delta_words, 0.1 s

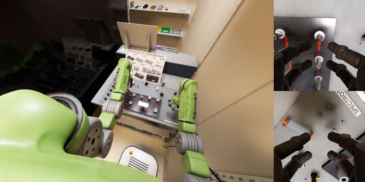R 303 660 349, 0 100 0, -89 0 -46, 28, tips 18 -22 147, 18 22 147, -18 22 146, -18 -22 146. L -80 632 517, -1 100 0, 31 0 95, 26, tips 18 21 146, 18 -21 146, -18 -20 146, -18 20 146. Base. Camera 761, 0 80 61, 100 0 0

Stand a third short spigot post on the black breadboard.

R right 0 open 1t500500500i500500500m500500500r500500500 L up 13 tipaway 0 open 1t500500500i500500500m500500500r500501501
